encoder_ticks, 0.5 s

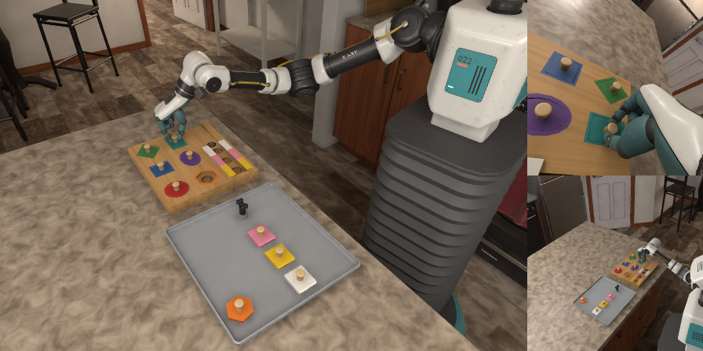R joints 28 51 75 38 -71 14, 511 -612 45, 1 1 -100, 91 -42 0, 4, tips 16 31 124, 17 55 126, 6 45 63, -10 43 56, -22 41 51. Torso joints 376. Base. Camera 961 236 662, -53 -55 -64, -71 70 -1
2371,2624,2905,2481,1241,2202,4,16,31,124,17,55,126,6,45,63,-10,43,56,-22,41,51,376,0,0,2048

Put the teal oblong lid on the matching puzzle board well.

2381,2630,2915,2485,1221,2206,16,15,18,124,17,70,125,6,44,64,-10,42,57,-21,41,51,376,0,0,2048
